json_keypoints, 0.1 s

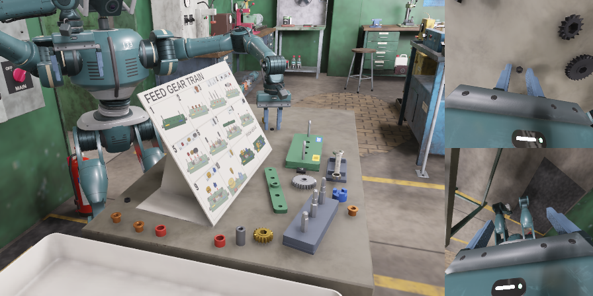R 328 -129 1084, 0 0 -100, 0 -100 0, 110. L 502 450 874, 0 0 -100, -45 -89 0, 31. Base. Camera 1454 -185 1274, -84 39 -39, 43 90 -2
{"right": {"points": [328.2, -128.6, 1204.1, 328.2, -63.6, 1084.1, 328.2, -193.6, 1084.0]}, "left": {"points": [502.6, 449.9, 994.4, 491.1, 427.6, 874.4, 513.7, 472.8, 874.4]}, "base": [0.0, 0.0, 0.000]}

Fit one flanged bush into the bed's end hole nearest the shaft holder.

{"left": {"points": [502.5, 449.9, 1004.4, 491.1, 427.6, 884.4, 513.7, 472.8, 884.4]}, "base": [0.1, -0.2, 0.000]}
